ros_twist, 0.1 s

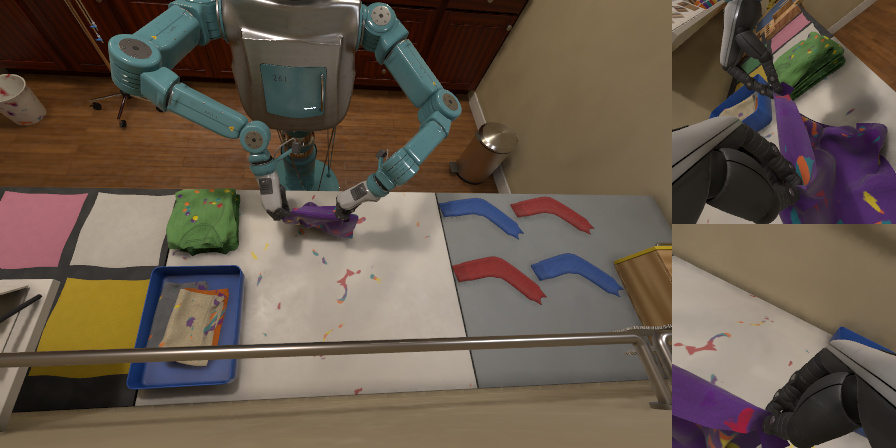R 548 -16 159, -4 29 -96, 99 -9 -6, 0, tips 16 38 125, 21 51 125, 5 47 125. L 542 159 149, 0 0 -100, -31 95 0, 0, tips 15 -46 122, 22 -53 125, 4 -52 124. Base. Camera 957 47 905, -45 9 -89, 3 100 9

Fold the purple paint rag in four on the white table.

right_twist: {linear: {x: 0.056, y: -0.002, z: -0.045}, angular: {x: -0.14, y: -0.14, z: 0.00}}
right_gripper: {position: 0.000}
right_thumb: {thumb_x: 0.000, thumb_y: 0.000, thumb_z: 0.000}
right_index: {index_x: 0.000, index_y: 0.000, index_z: 0.000}
right_middle: {middle_x: 0.000, middle_y: 0.000, middle_z: 0.000}
left_twist: {linear: {x: 0.067, y: -0.003, z: -0.037}, angular: {x: 0.00, y: 0.00, z: 0.00}}
left_gripper: {position: 0.000}
left_thumb: {thumb_x: 0.000, thumb_y: 0.000, thumb_z: 0.000}
left_index: {index_x: 0.000, index_y: 0.000, index_z: 0.000}
left_middle: {middle_x: 0.000, middle_y: 0.000, middle_z: 0.000}
cmd_vel: {linear: {x: 0.000, y: 0.000}, angular: {z: 0.00}}
